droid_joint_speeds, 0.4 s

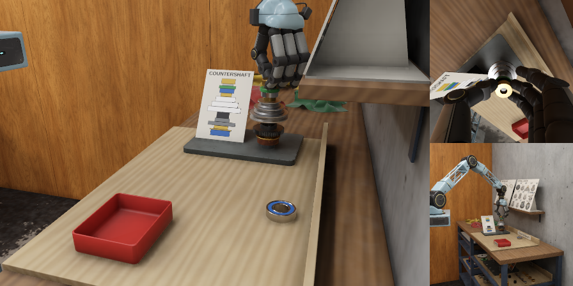R joints -45 48 -13 80 12 53 63, 694 469 195, 1 0 -100, 82 -57 1, 25, tips 0 -19 171, 30 37 178, 0 29 177, -30 25 176. Torso joints 649. Camera 959 -362 373, -42 83 -37, 90 45 -2

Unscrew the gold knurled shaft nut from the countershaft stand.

[0.09, -0.03, 0.15, 0.02, -0.14, -0.02, -0.53, 0.93, 0.000, 0.000, 0.000, 0.000, 0.000, 0.000, 0.000, 0.000, 0.000, 0.000, 0.000, 0.000, 0.000]
